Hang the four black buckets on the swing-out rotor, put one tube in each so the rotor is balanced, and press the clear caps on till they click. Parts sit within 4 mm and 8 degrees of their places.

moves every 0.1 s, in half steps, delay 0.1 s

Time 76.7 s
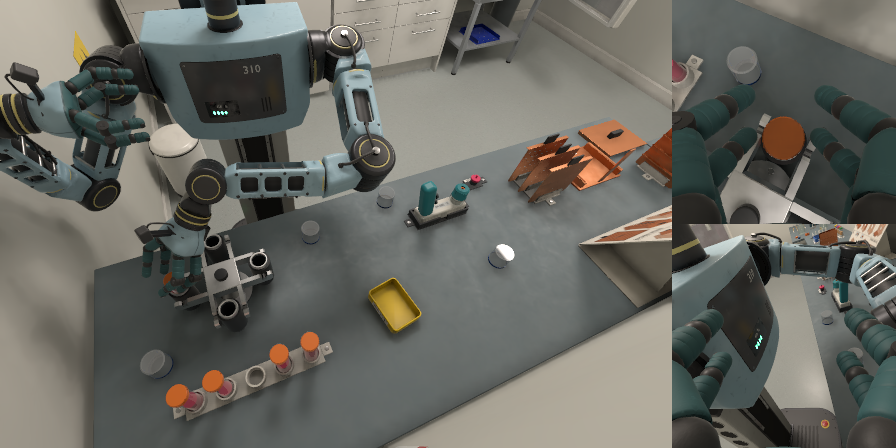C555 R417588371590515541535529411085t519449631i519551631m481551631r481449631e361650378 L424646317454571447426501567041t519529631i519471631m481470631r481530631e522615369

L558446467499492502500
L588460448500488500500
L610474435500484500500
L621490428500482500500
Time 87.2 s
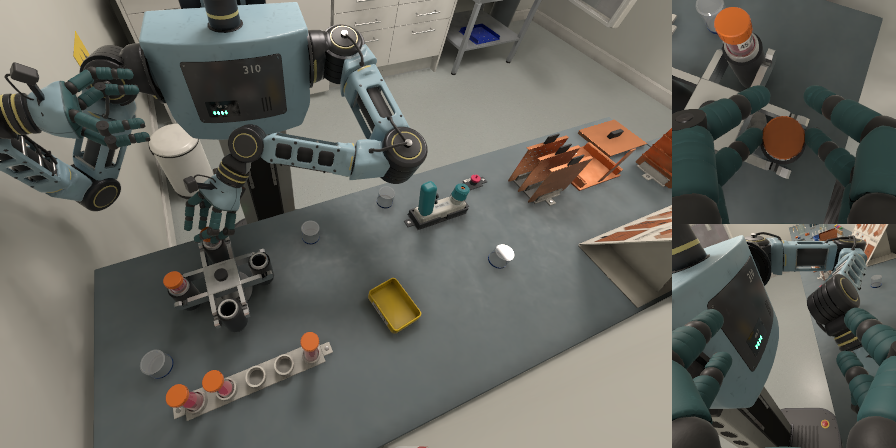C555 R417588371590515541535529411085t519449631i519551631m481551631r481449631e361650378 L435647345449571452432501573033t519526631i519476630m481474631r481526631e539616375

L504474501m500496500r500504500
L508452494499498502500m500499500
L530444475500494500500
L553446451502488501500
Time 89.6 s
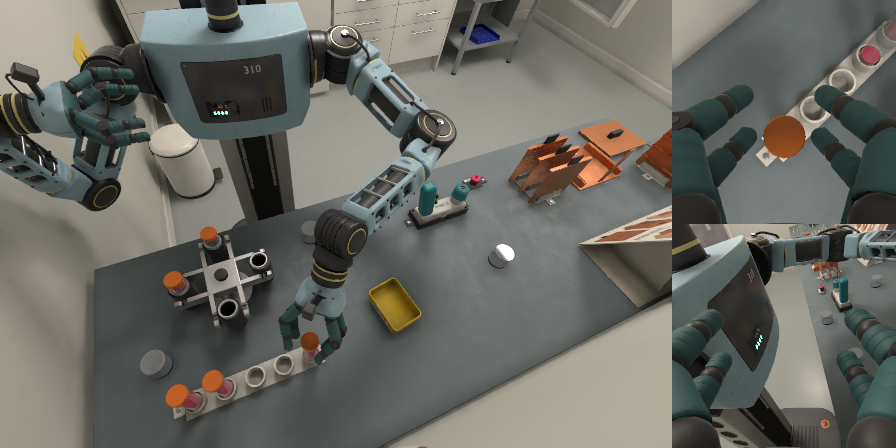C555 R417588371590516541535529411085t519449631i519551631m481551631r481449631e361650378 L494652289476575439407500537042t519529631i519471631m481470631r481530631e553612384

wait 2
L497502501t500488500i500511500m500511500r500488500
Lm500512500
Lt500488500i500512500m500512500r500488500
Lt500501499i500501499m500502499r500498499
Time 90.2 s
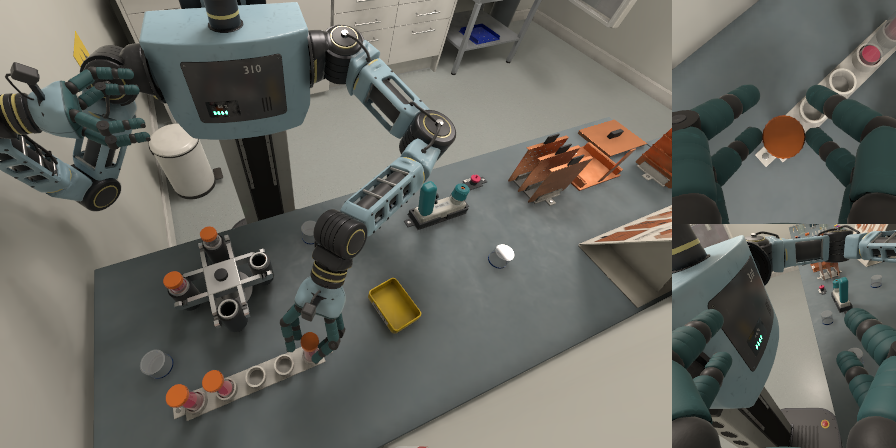C555 R417588371590516541535529411085t519449631i519551631m481551631r481449631e361650378 L494653289476575439407500537023t519519631i519479631m481477631r481523632e553612384

Lt500500498i500503498m500507497r500493497
L500502500t500497497i500508496m500513495r500487495
Lt500494498i500511496m500516495r500485495
L501496503i500508497m500515495r500485495
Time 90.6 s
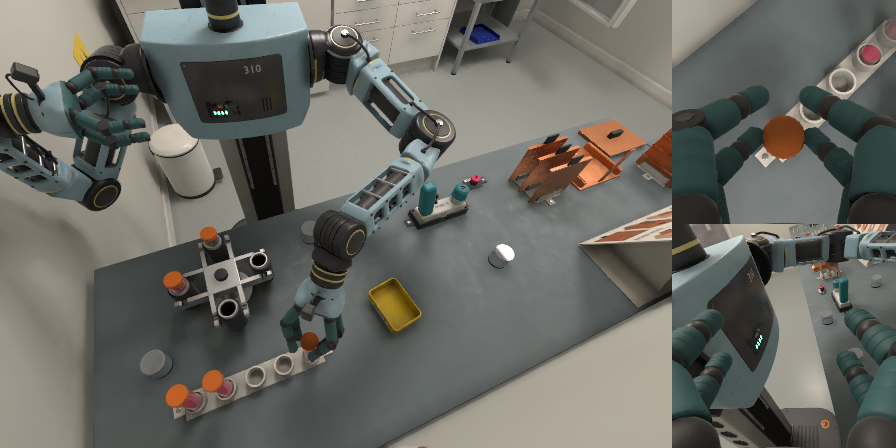C555 R417588371590516541535529411085t519449631i519551631m481551631r481449631e361650378 L494653289476575439407500537014t519516629i519485628m481477631r481523631e553613384

L501476503
L501450504i500501500
L493424514
L481408529500504500500
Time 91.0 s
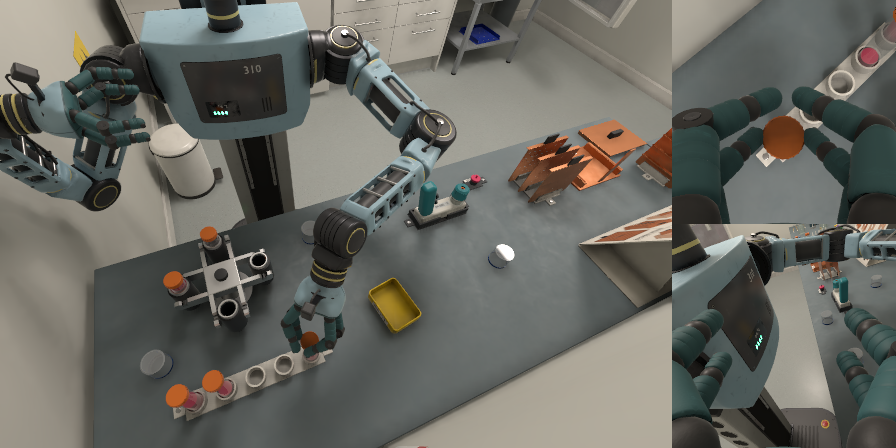C555 R417588371590516541535529411085t519449631i519551631m481551631r481449631e361650378 L494650289476575439407500537006t519513628i519491626m481477631r481523631e553611384

L463408557500510500500
L445416583500516500500
L432428601500518500500
L424438613502520501500
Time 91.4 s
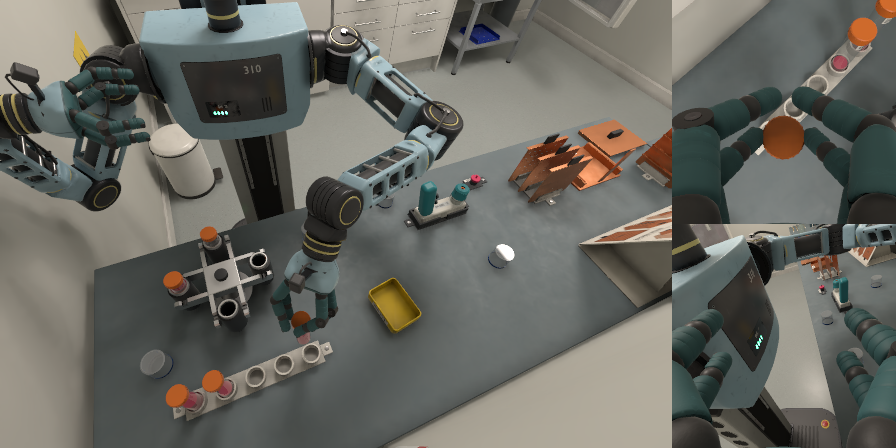C555 R417588371590515541535529411085t519449631i519551631m481551631r481449631e361650378 L489636296473575440409500541006t519513628i519491627m481477631r481523631e555606384

L422446619502522501500
L421452623502522501500
L420460625502522501500
L421468621502520501500
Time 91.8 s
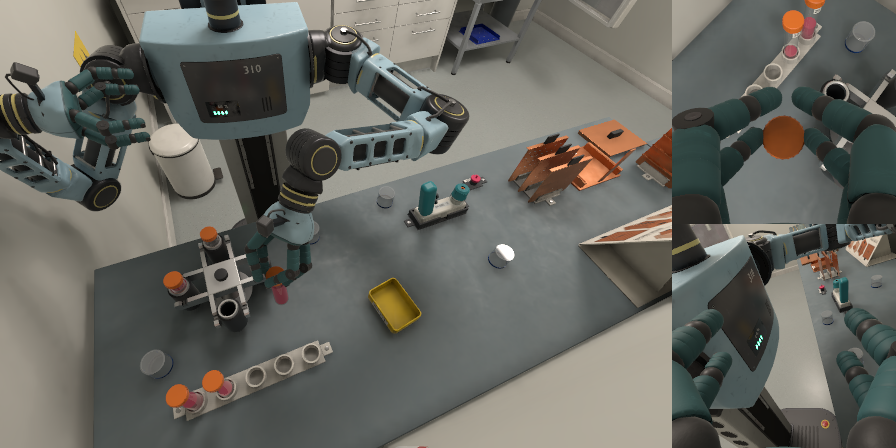C555 R417588371590515541535529411085t519449631i519551631m481551631r481449631e361650378 L475626316466575443414500551006t519513628i519491627m481477631r481523631e557603385

L432484603500516500500
L448500581500512500500
L467506552
L484506528e499496497
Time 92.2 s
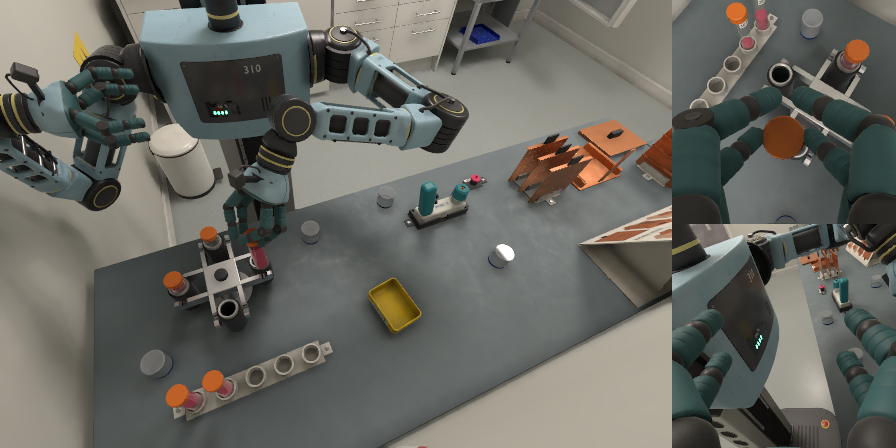C555 R417588371590515541535529411085t519449631i519551631m481551631r481449631e361650378 L464624331462575446419501558006t519513628i519491627m481477631r481523631e555602384

hold
hold
hold
hold
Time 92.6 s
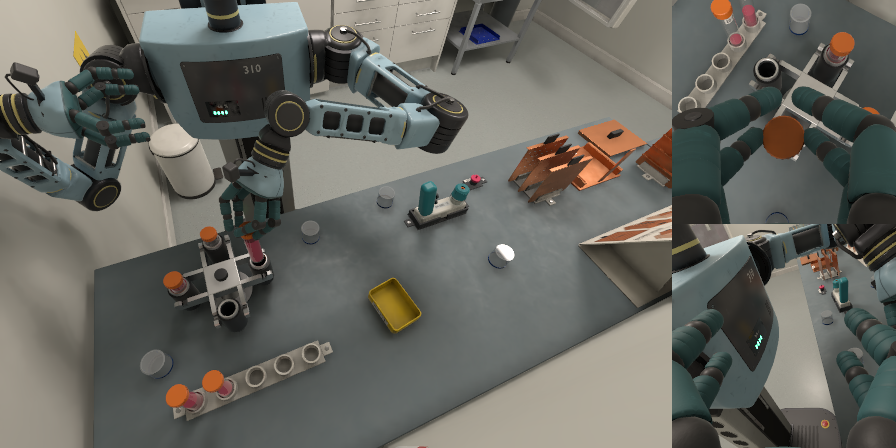C555 R417588371590516541535529411085t519449631i519551631m481551631r481449631e361650378 L463625333461575447419500559006t519513628i519491627m481477631r481523631e555601383

hold
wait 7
L501512503
L501528503
L501544504
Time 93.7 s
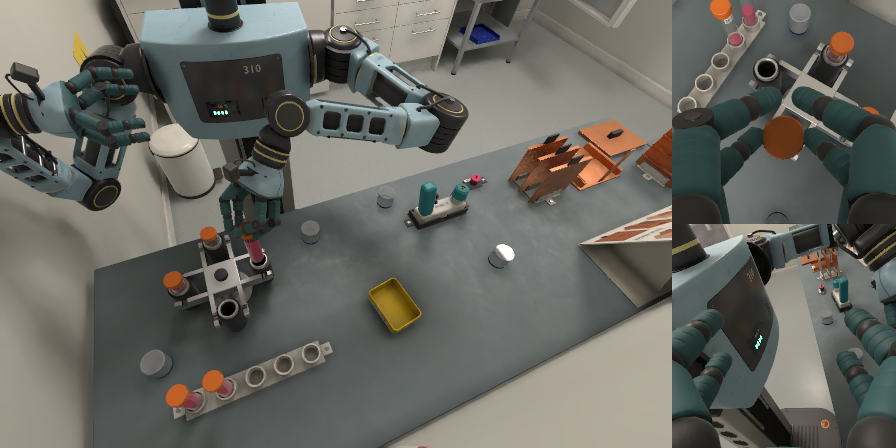C555 R417588371590516541535529411085t519449631i519551631m481551631r481449631e361650378 L463625333461575447419500559006t519513628i519491627m481477631r481523631e555602384

L501556504
L501568504
L501574504
L501570503
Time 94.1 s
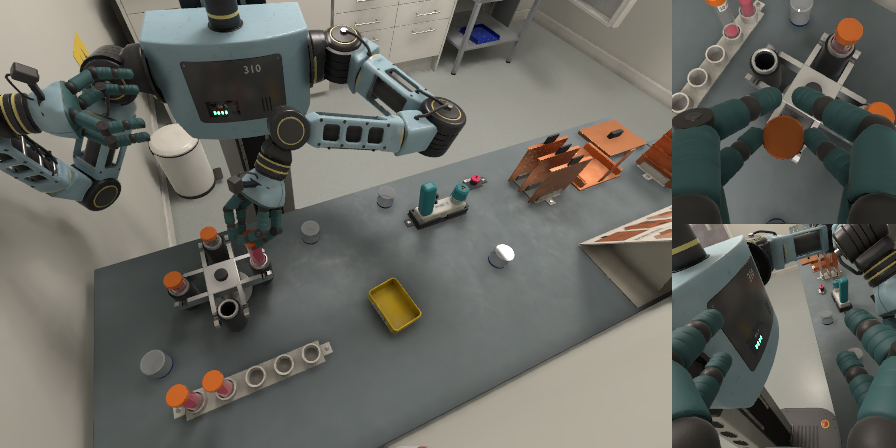C555 R417588371590516541535529411085t519449631i519551631m481551631r481449631e361650378 L463633333461575447419500559006t519513628i519491627m481477631r481522631e556606385

L503562503
L503550503
L501540504
L501526504
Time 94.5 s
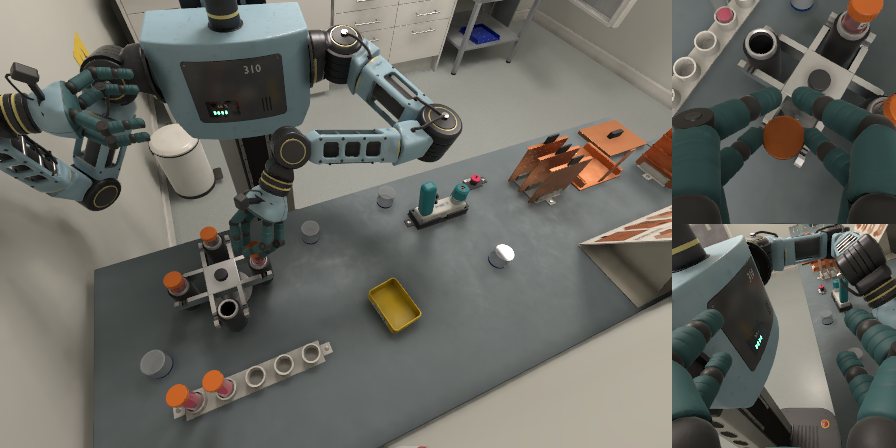C555 R417588371590516541535529411085t519449631i519551631m481551631r481449631e361650378 L463644333461575447419500559006t519513628i519491627m481477631r481523631e556612387

hold
hold
hold
hold
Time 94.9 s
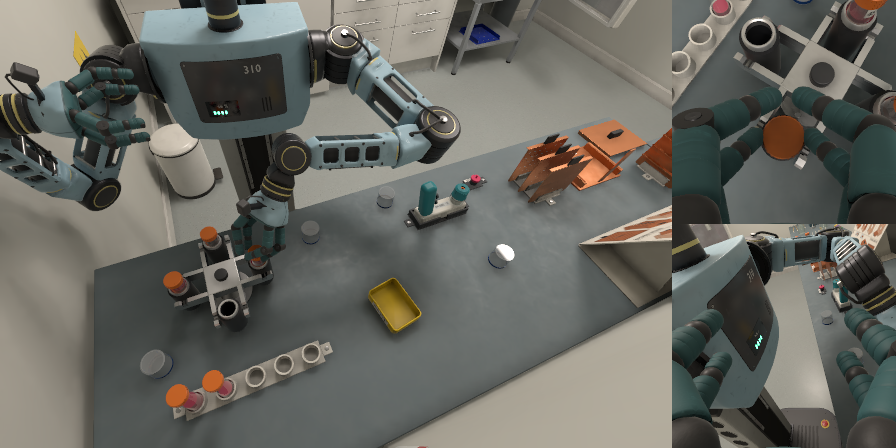C555 R417588371590516541535529411085t519449631i519551631m481551631r481449631e361650378 L463647333461575447419500559006t519513628i519491627m481477631r481522631e556612387

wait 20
L499500502t500502500i500498500m500512496r500488496
L499502502t500508502i500490503m500504499r500496499
Lt500514503i500482504m500496500r500504500
Lt500514503i500482504m500494501r500507501
Lt500509501m500494500r500507500
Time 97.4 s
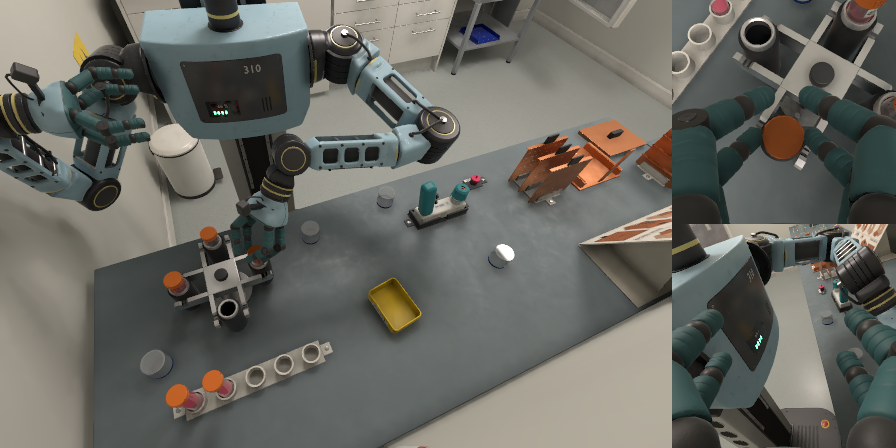C555 R417588371590516541535529411085t519449631i519551631m481551631r481449631e361650378 L463647333461575447419500559027t519523631i519479630m481475631r481525631e556613387

L501496503
L502476501m500498500r500502500
L499456496
L490444473497498501500
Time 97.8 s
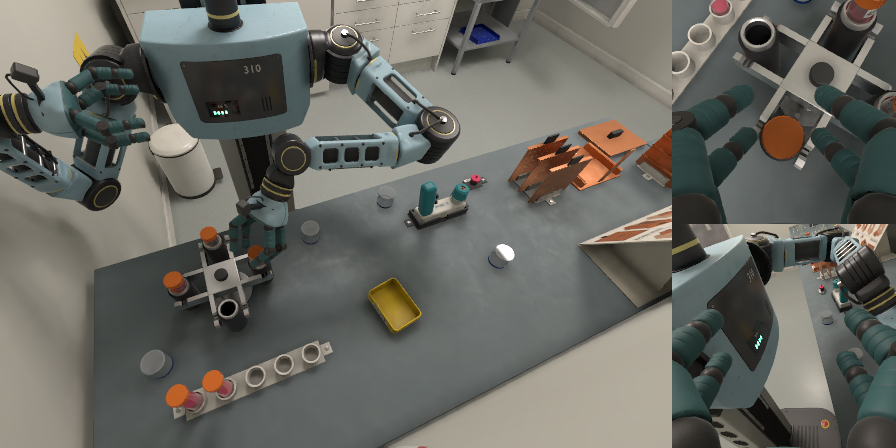C555 R417588371590516541535529411085t519449631i519551631m481551631r481449631e361650378 L463647333461575447419500559042t519529631i519471631m481470631r481530631e556612387

L479446446497498503500
L467460414494496506500
L459474394491496507500
L455488382488496509500
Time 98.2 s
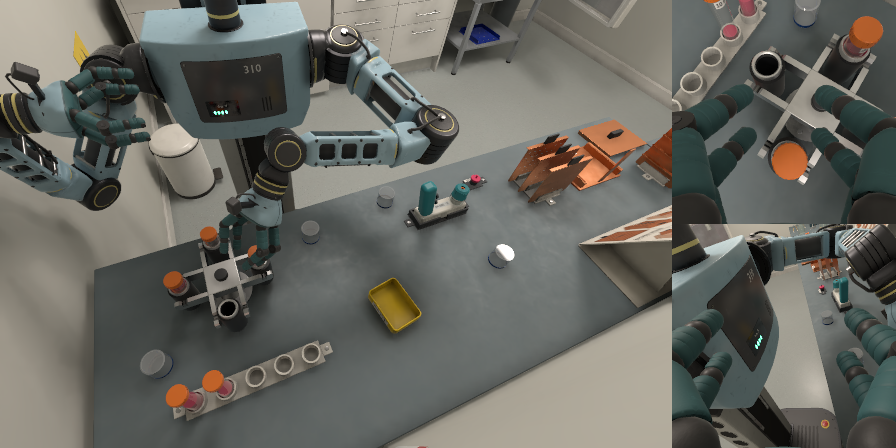C555 R417588371590516541535529411085t519449631i519551631m481551631r481449631e361650378 L459638324460574445419500558042t519529631i519471631m481470631r481530631e550609381

L454496378487496508500
L453502375487494508500
L453504375487494508500
L453506375485494507500
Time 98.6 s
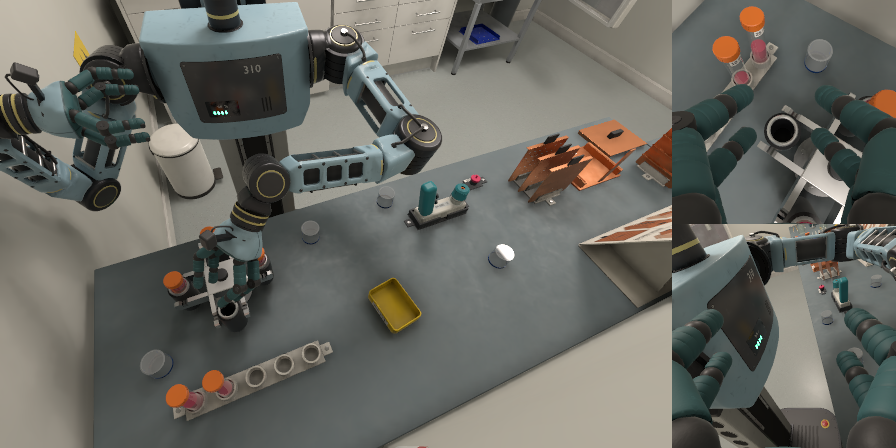C555 R417588371590516541535529411085t519449631i519551631m481551631r481449631e361650378 L452637304459569440417499556042t519529631i519471631m481470631r481530631e539610373

L455508376485494507500
L455512376484494509500
L456518378486494510500
L458526385487494508500
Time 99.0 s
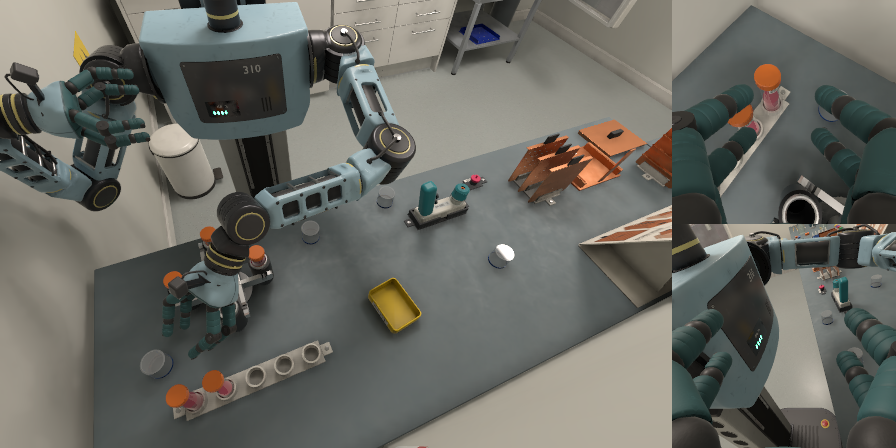C555 R417588371590516541535529411085t519449631i519551631m481551631r481449631e361650378 L444639283458563435416500554042t519529631i519471631m481470631r481530631e524610368

L465536401489496507500
L475546432
L487552464
L496552486496498501500
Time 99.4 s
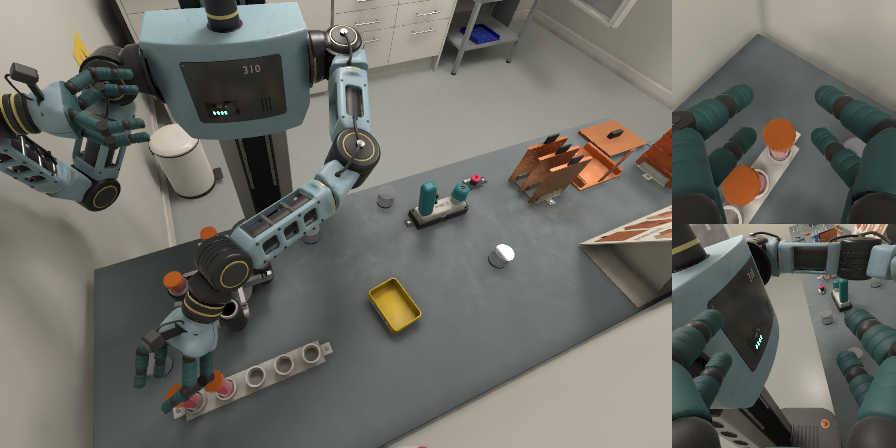C555 R417588371590516541535529411085t519449631i519551631m481551631r481449631e361650378 L438645268457559431415499553042t519529631i519471631m481470631r481530631e509611366

L501546498
L501532503
hold
L501506503
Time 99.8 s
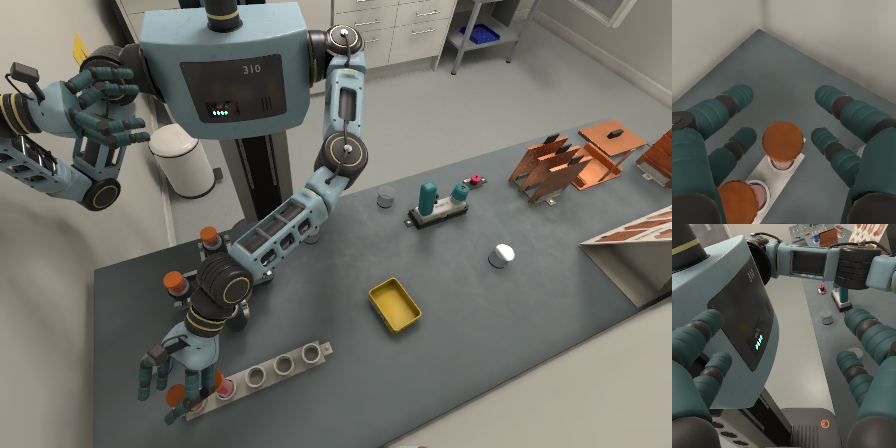C555 R417588371590516541535529411085t519449631i519551631m481551631r481449631e361650378 L438651267457557430415500552042t519529631i519471631m481470631r481530631e507614367

hold
L503500503
hold
hold
hold
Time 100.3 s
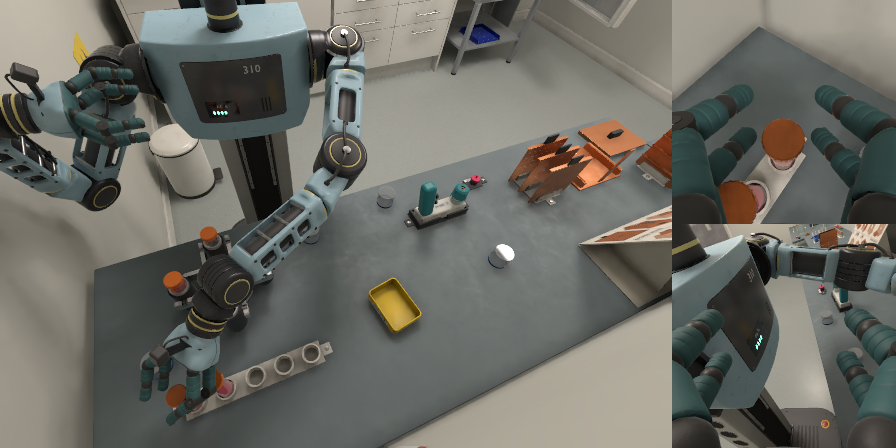C555 R417588371590515541535529411085t519449631i519551631m481551631r481449631e361650378 L438652267457557430415500552042t519529631i519471631m481470631r481530631e507614367

L502498505t500488500i500512500m500512500r500488500
L504498506
Lt500488500i500512500m500512500r500488500
Lt500500499i500503499m500503499r500497499
Lt500499498i500505497m500509496r500491496
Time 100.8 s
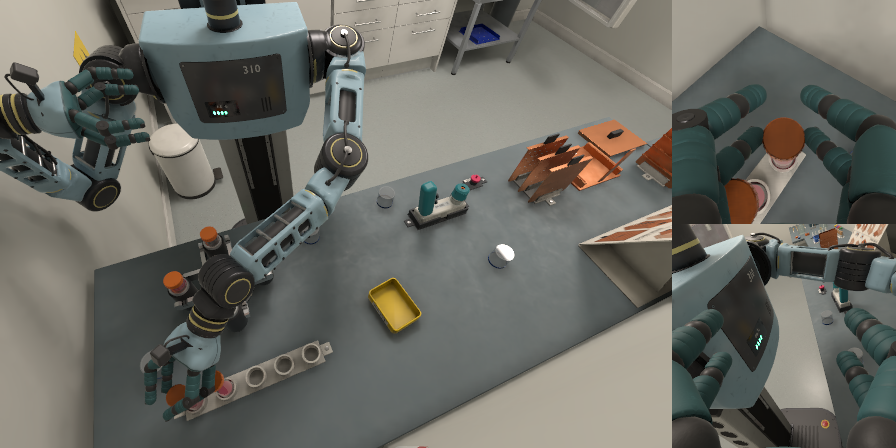C555 R417588371590515541535529411085t519449631i519551631m481551631r481449631e361650378 L438652267457557430415500552018t519517631i519482631m481477632r481523632e508614367

Lt500496497i500510495m500515494r500485494
Lt500494497i500511495m500516494r500484494
L501494503
L501474503t500498500
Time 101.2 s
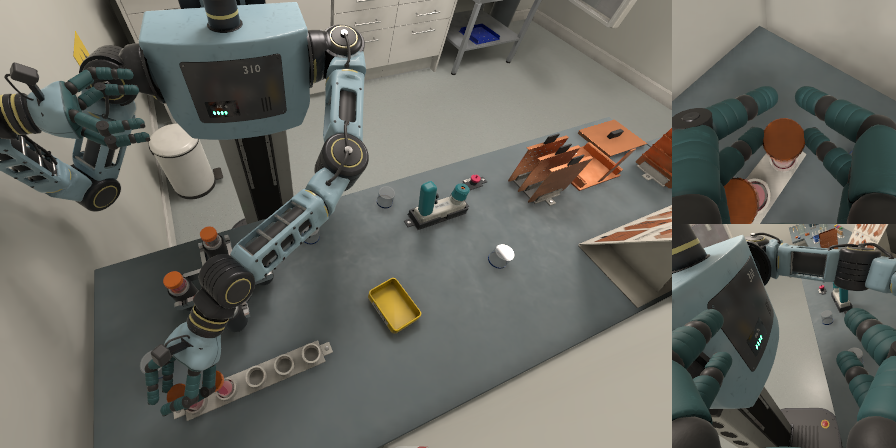C555 R417588371590515541535529411085t519449631i519551631m481551631r481449631e361650378 L439652267457557430415500552006t519513628i519491627m481478631r481522631e508614367

L502446505i500501500
L507410517
L512386532500502500500
L523384561500506500500
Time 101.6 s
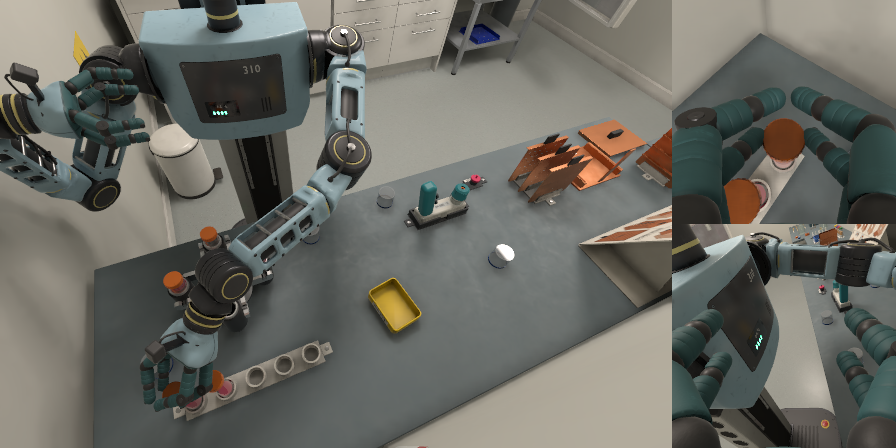C555 R417588371590515541535529411085t519449631i519551631m481551631r481449631e361650378 L439643268457557430415500552003t519512628i519493626m481478631r481522631e512610366

L532396590500508500500
L542416615500508500500
L548434629500508500500
L549452638500508500500
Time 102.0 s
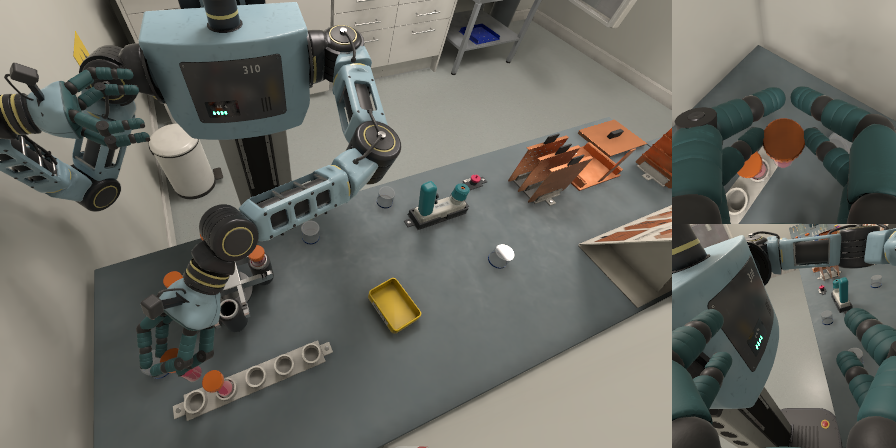C555 R417588371590515541535529411085t519449631i519551631m481551631r481449631e361650378 L443627281455557431416500555003t519512628i519493626m481478631r481522631e529606368

L549466638500510500500
L541486618
L532504590503506499500
L521512556
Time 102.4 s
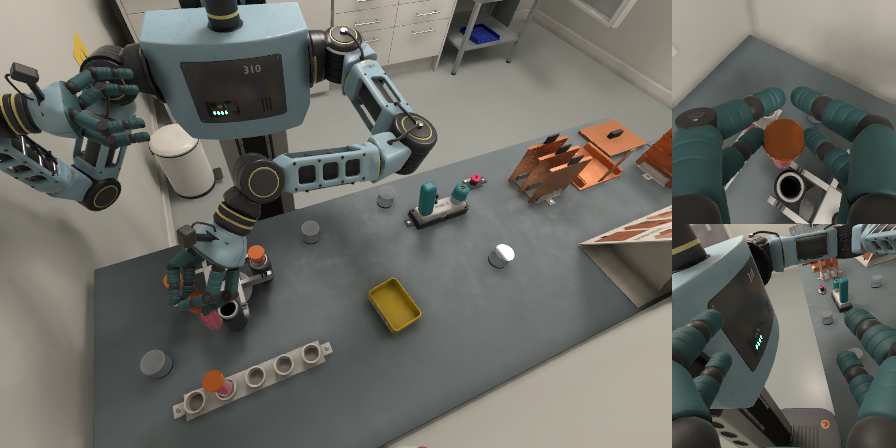C555 R417588371590515541535529411085t519449631i519551631m481551631r481449631e361650378 L450622302452556433419500558003t519512628i519493626m481478631r481522631e543607375

L511510529
hold
hold
hold
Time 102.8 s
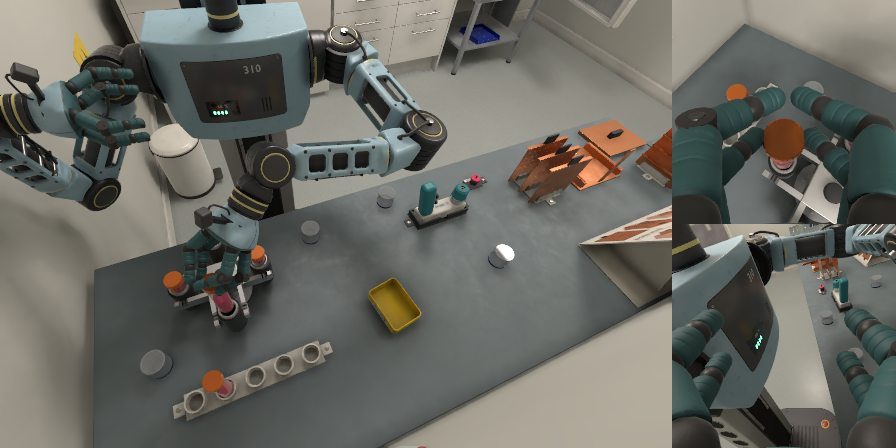C555 R417588371590515541535529411085t519449631i519551631m481551631r481449631e361650378 L452624306452557434419500559003t519512628i519493626m481478631r481522631e546607377

hold
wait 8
L499502502
L498506499
L498516499
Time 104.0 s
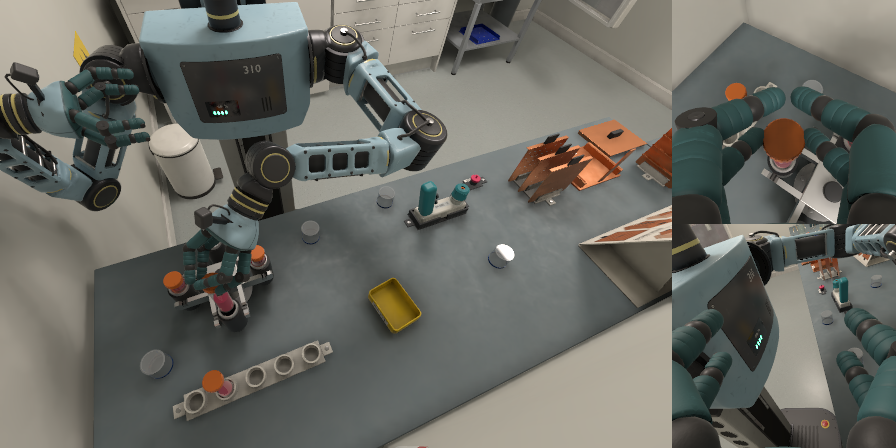C555 R417588371590515541535529411085t519449631i519551631m481551631r481449631e361650378 L452624306452558434419500559003t519512628i519493626m481478631r481522631e545607377

L500528500
L501544503
L501556503
L501566503
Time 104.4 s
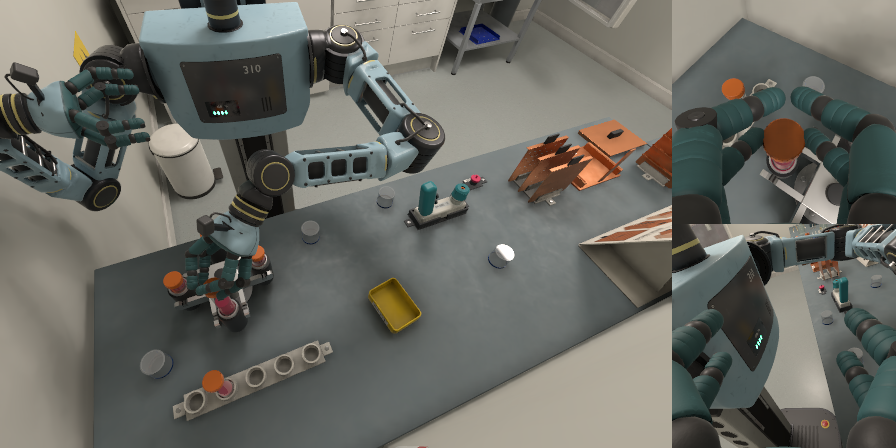C555 R417588371590515541535529411085t519449631i519551631m481551631r481449631e361650378 L451629306452558434419500559003t519512628i519493626m481478631r481522631e545609377

L501570503
L503568503
L503560503
L501550503
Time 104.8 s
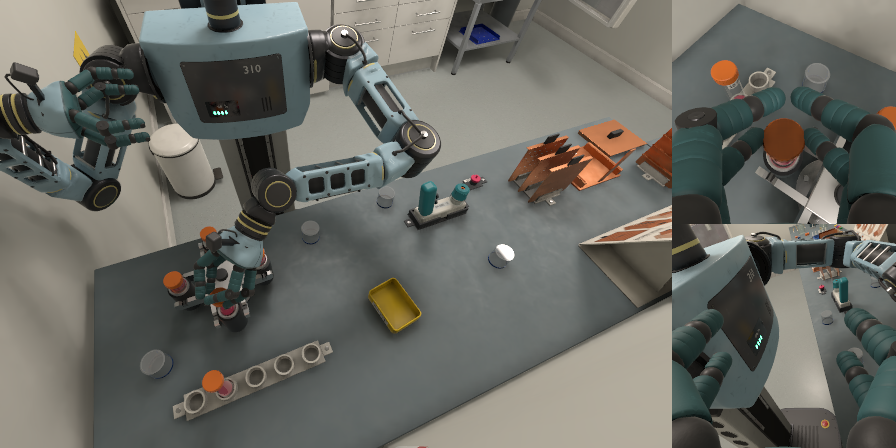C555 R417588371590516541535529411085t519449631i519551631m481551631r481449631e361650378 L452640306452558434419500559003t519512628i519493626m481478631r481522631e545615378

L501540503
L501524504
hold
L501504503
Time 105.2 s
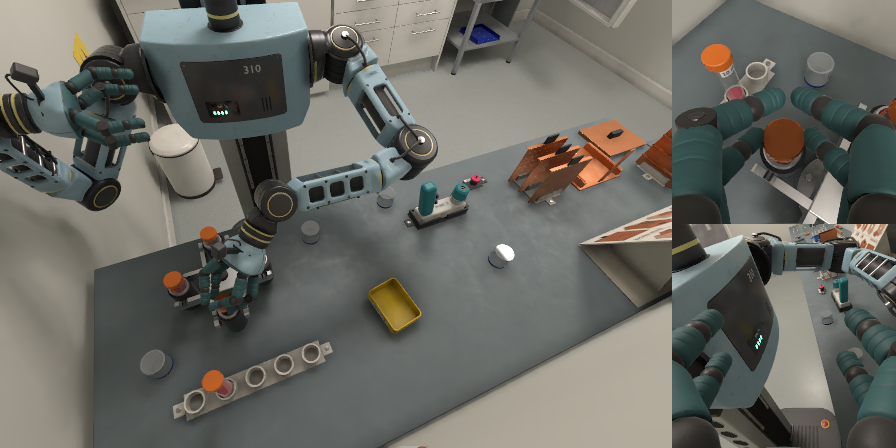C555 R417588371590516541535529411085t519449631i519551631m481551631r481449631e361650378 L451647306451558434419500559003t519512628i519493626m481478631r481522631e545619380

hold
hold
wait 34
R501498504500498500500
R498498516500488500500 L501500503t500504501i500495502m500511497r500489497
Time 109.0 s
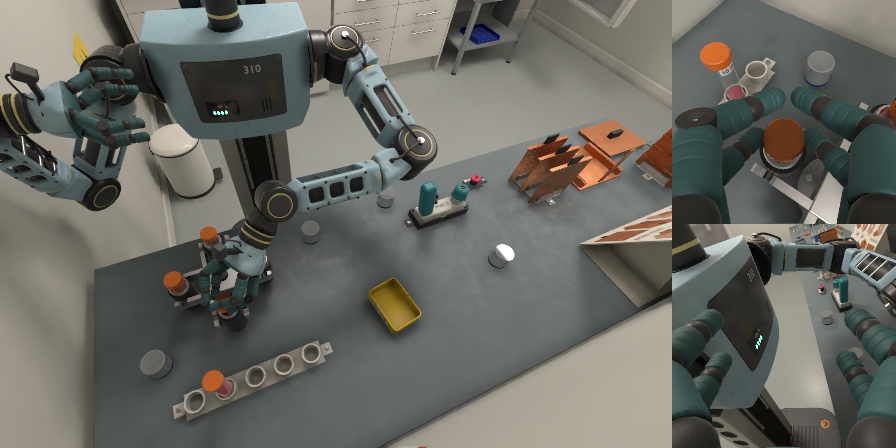C555 R417588371590515541535529411085t519449631i519551631m481551631r481449631e361650378 L451647306452558434419500559003t519512628i519493626m481478631r481522631e545619380

R496500528500476500500 Lt500519504i500479506m500494501r500505501
R496500535500464500500 Lt500533503i500462505m500477501r500523501
R498500535500456500500 L501500503t500532501i500462502m500473500r500527500
R497498537500456500500 Lm500477499r500523499
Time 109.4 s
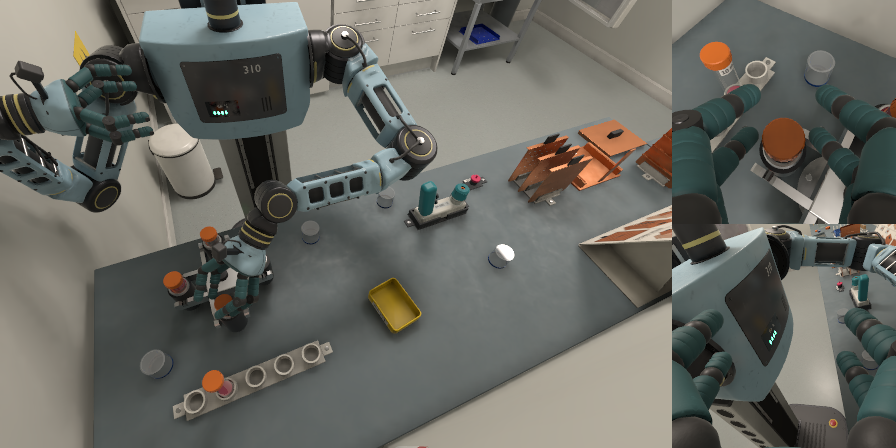C555 R416588376582515555549529418085t519449631i519551631m481551631r481449631e363650376 L451647306452558434419500559063t519542632i519463632m481461632r481539632e545619380

R497498537500460500500 L501496503i500487499m500488499r500512499
R496498528500472500500 L501472503
R498500518 L501444503
R499500510 L501410503
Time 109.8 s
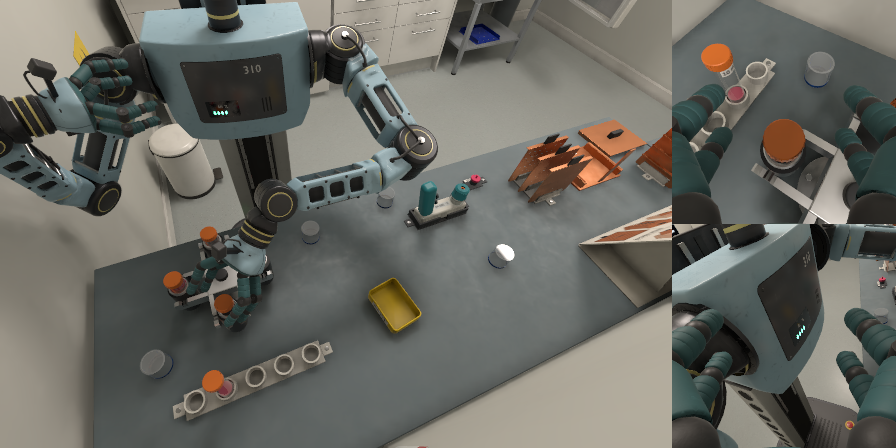C555 R415588381571515569563529428085t519449631i519551631m481551631r481449631e364649373 L452644306452558434419500559083t519550631i519450631m481450631r481550631e545617379

L501388503
L501388504
L501404504
L501436504
